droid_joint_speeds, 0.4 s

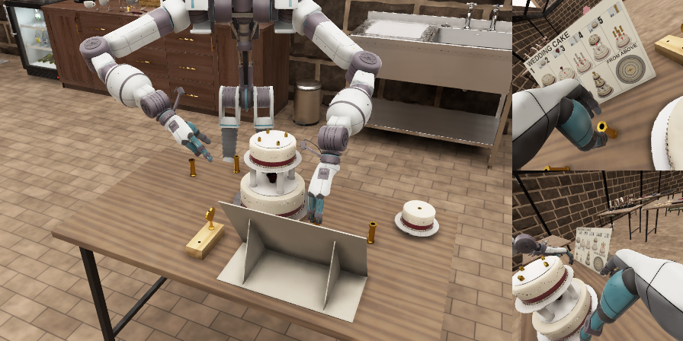R joints 71 56 -80 104 81 -24 47, 679 -97 995, -12 71 -70, 99 17 1, 84, tips 22 -14 152, 22 127 154, 8 54 93. L joints 73 39 -75 66 62 -43 15, 879 283 865, 0 1 -100, -97 26 0, 42, tips 21 -27 153, 30 -89 155, 6 -90 154. Torso joints 551. Base. Camera 2110 132 1750, -86 -3 -51, -3 100 -1

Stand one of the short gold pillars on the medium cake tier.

[0.00, 0.00, 0.00, 0.01, -0.01, 0.00, 0.01, 0.29, 0.000, 0.000, 0.000, 0.000, 0.000, 0.000, 0.000, 0.000, 0.000, -0.09, -0.07, 0.01, -0.14, -0.01, 0.12, -0.06, 0.76, 0.000, -0.011, 0.000, 0.000, 0.014, 0.000, 0.000, 0.011, 0.000, 0.000, 0.000, 0.000, 0.000]
